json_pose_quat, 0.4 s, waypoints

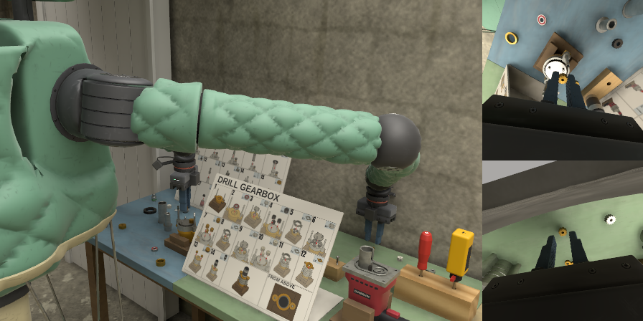R 841 -513 45, 0 0 -100, -13 -99 0, 25. L 533 -11 135, 0 0 -100, 96 28 0, 15. Base. Camera -545 -955 762, 78 53 -32, 57 -82 1
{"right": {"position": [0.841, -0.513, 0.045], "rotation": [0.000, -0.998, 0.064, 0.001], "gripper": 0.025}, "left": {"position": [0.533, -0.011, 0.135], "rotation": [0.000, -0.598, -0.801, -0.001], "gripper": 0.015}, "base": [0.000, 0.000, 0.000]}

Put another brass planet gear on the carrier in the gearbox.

{"right": {"position": [0.841, -0.514, 0.044]}, "left": {"position": [0.534, -0.011, 0.111], "rotation": [0.000, -0.599, -0.801, -0.001], "gripper": 0.000}}
